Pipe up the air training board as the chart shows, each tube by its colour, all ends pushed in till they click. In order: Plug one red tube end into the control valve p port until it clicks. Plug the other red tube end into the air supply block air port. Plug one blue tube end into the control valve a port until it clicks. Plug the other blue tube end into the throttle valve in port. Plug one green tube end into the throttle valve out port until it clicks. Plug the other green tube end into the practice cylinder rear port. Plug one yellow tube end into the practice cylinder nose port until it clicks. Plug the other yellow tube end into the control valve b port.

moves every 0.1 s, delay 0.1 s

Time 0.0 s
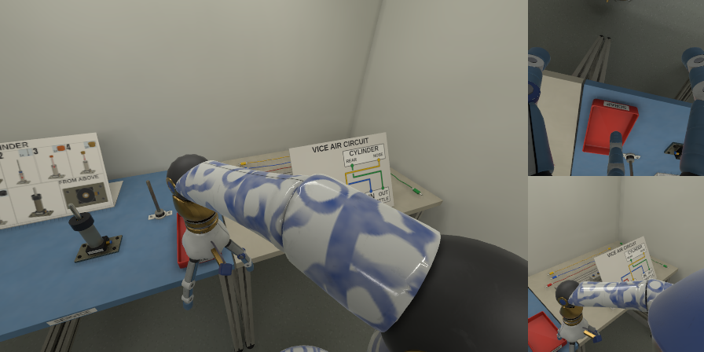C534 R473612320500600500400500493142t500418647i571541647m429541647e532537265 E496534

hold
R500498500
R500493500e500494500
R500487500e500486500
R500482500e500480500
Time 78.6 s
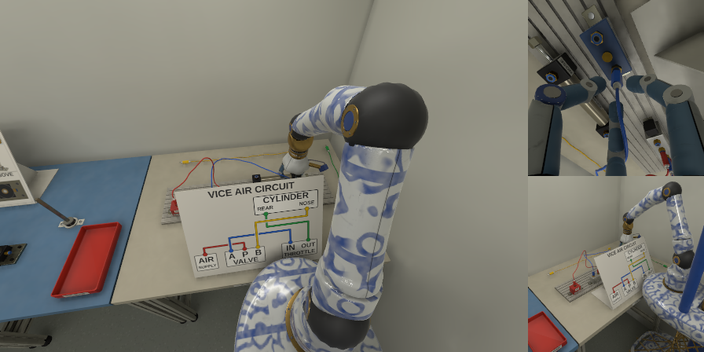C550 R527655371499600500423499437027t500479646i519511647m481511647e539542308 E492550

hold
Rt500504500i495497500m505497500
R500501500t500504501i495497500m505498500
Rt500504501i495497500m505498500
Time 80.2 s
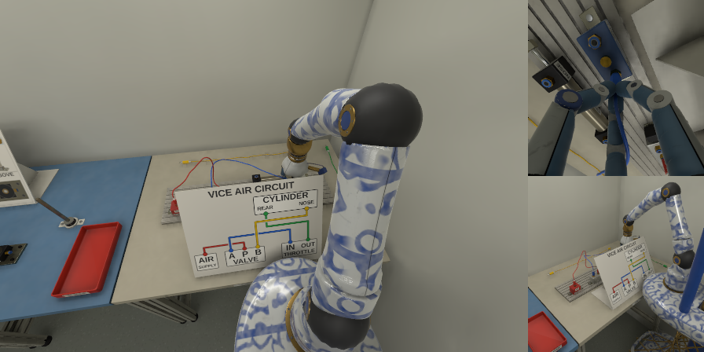C550 R527658371500600501423501437001t500491647i507504647m492504647e539543310 E492550

hold
R499506500t500506497i492495496m508495496
R499500500t500498498i501500498m500500498
R499488500t500488499i510506499m491506499
R500472500t500486499i513508499m487508499
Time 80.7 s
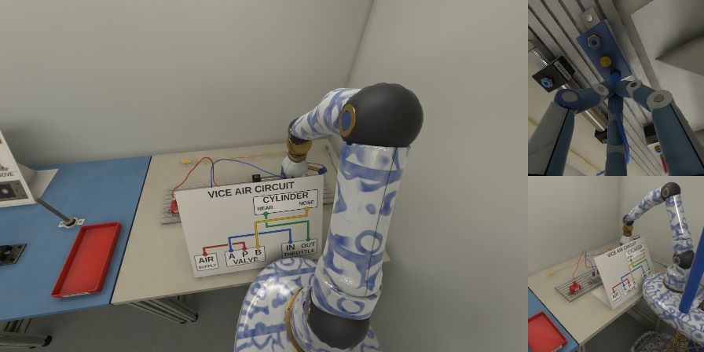C550 R527658371500600500423500437002t500490647i508504647m492504647e539543309 E492550

R501452499i512508500
R500439500499502500500i507504500
R501433499496508500500
R505435498494516499500
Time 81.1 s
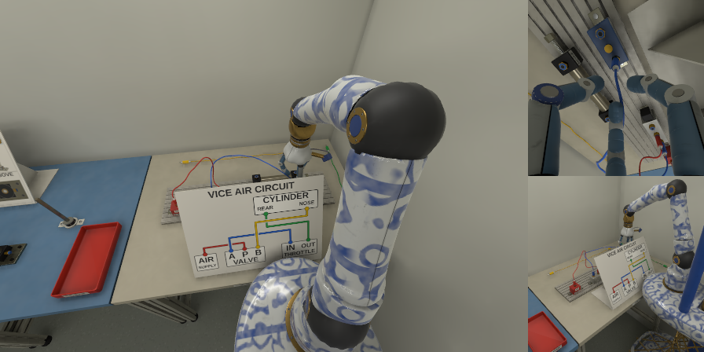C550 R527635371500600500421500439031t500476646i520512646m480512646e538537297 E492550

R514437496492523498500
R524441492490528497500
R538452487488531496500
R549466483488533494500
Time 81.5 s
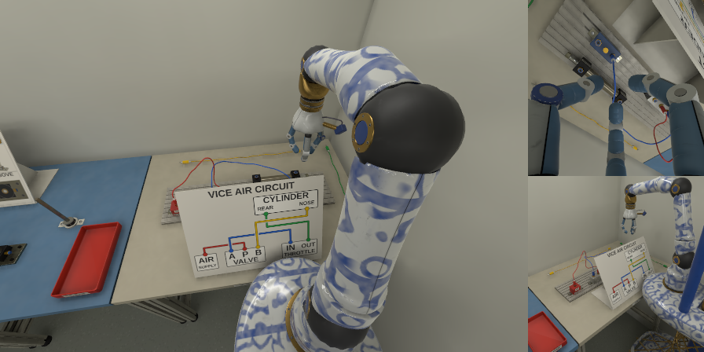C550 R533611368501599490406498465032t500476646i521512646m479512646e538536295 E492550

R555483481488534492500
R556498479487535490500
R553513480487534489500
R551525481488533487500
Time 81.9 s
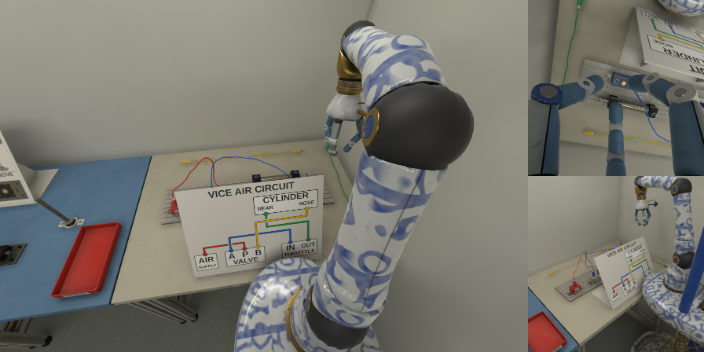C550 R558603359502595470403509521032t500476646i521512646m479512646e543538299 E492550

R546536482488533485500
R539543484488532484500
R533551486489531482500
R528556487489530481500
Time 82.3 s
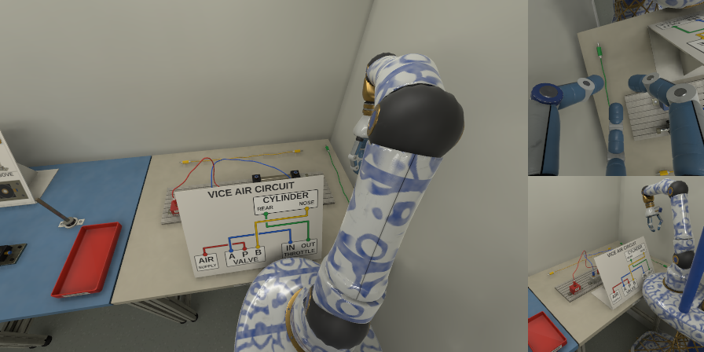C550 R575617352503589454424531556032t500476646i521512646m479512646e547542306 E492550

R522560489490528480500
R517562491491525480500
R512561492492521482500
R507556494494517485500
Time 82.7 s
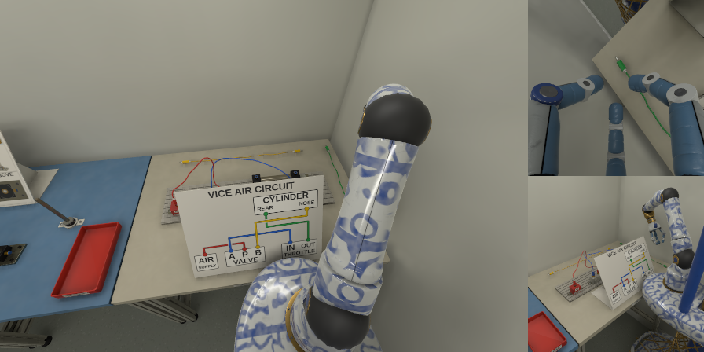C550 R586646346504578437471561574032t500476646i521512646m479512646e552557324 E492550

R503547496496512488500
R502535497498508492500
R501519499500504496500
R500506500
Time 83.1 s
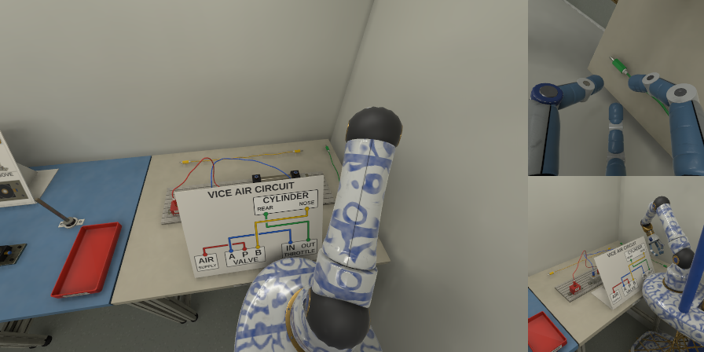C550 R588664344505573432494568573032t500476646i521512646m479512646e553567332 E492550

hold
hold
hold
hold
